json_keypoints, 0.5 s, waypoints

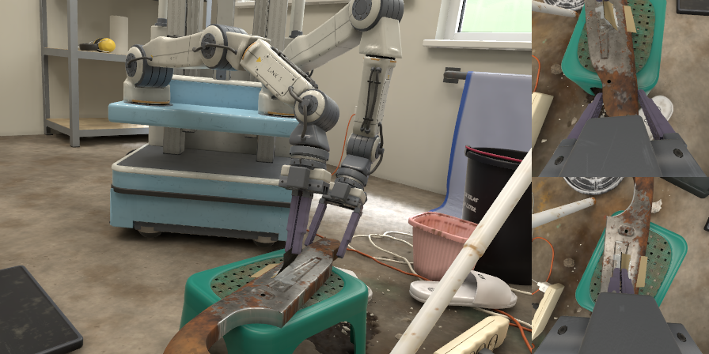R 795 209 219, 34 -9 -94, -47 -88 -8, 2. L 645 289 162, 48 -32 -82, -54 -84 1, 63. Camera 1496 141 512, -97 1 -24, -1 100 9
{"right": {"points": [755.0, 220.0, 331.6, 800.4, 218.5, 220.0, 790.4, 199.4, 218.3]}, "left": {"points": [587.3, 327.4, 260.2, 622.1, 254.0, 162.5, 667.5, 324.0, 161.7]}}

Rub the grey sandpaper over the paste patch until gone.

{"right": {"points": [767.7, 219.8, 295.1, 823.4, 238.0, 189.7, 812.7, 217.8, 183.2]}, "left": {"points": [587.6, 327.2, 259.2, 623.3, 255.6, 161.2, 667.3, 322.5, 161.1]}}
